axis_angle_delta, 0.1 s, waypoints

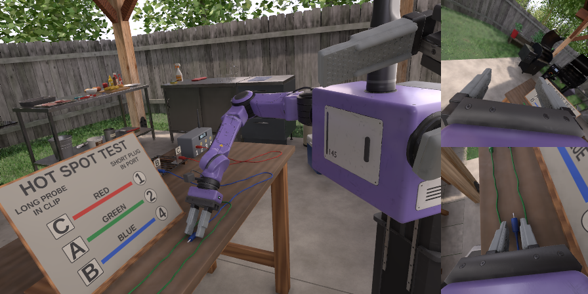R 503 -161 18, 49 49 -73, 71 -70 0, 27. L 448 428 472, 97 -12 -21, -3 -93 37, 94. Base. Camera 596 587 515, -24 -92 -32, -96 28 -9

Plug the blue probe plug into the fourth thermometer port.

right position: 0.1 -0.2 -0.1; rotation: -0.71 0.60 -0.36 0.2
left position: 0.0 0.0 0.0
base: 0.0 0.0 0.0
